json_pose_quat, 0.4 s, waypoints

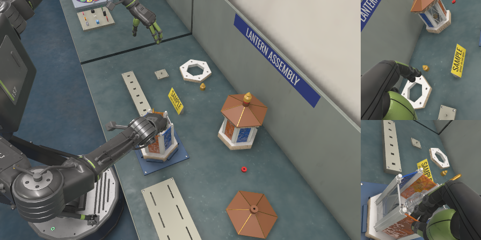R 501 -107 919, 4 4 -100, 26 96 5, 0, tips 15 41 124, 24 53 126, 6 54 125, -10 43 56, -22 42 51. L 499 339 1011, 0 0 -100, -87 50 0, 96, tips 15 12 123, 23 -106 124, 6 -105 125, -10 -40 66, -22 -39 59. Base. Camera 547 -664 1731, 6 60 -80, 100 -10 0
{"right": {"position": [0.501, -0.107, 0.919], "rotation": [0.016, 0.134, 0.991, 0.023], "gripper": 0.000, "thumb": [0.015, 0.041, 0.124], "index": [0.024, 0.053, 0.126], "middle": [0.006, 0.054, 0.125], "ring": [-0.010, 0.043, 0.056], "little": [-0.022, 0.042, 0.051]}, "left": {"position": [0.499, 0.339, 1.011], "rotation": [0.001, -0.500, 0.866, -0.002], "gripper": 0.096, "thumb": [0.015, 0.012, 0.123], "index": [0.023, -0.106, 0.124], "middle": [0.006, -0.105, 0.125], "ring": [-0.010, -0.040, 0.066], "little": [-0.022, -0.039, 0.059]}, "base": [0.000, 0.000, 0.000]}

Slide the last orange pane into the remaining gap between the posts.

{"right": {"position": [0.502, -0.107, 0.917], "rotation": [0.015, 0.134, 0.991, 0.022], "thumb": [0.016, 0.047, 0.122], "index": [0.023, 0.049, 0.125], "middle": [0.006, 0.051, 0.124], "little": [-0.021, 0.042, 0.051]}, "left": {"position": [0.507, 0.341, 1.008], "rotation": [0.004, -0.515, 0.857, -0.004], "gripper": 0.082, "thumb": [0.015, -0.006, 0.125], "index": [0.023, -0.094, 0.125], "middle": [0.006, -0.095, 0.126], "little": [-0.021, -0.039, 0.059]}}
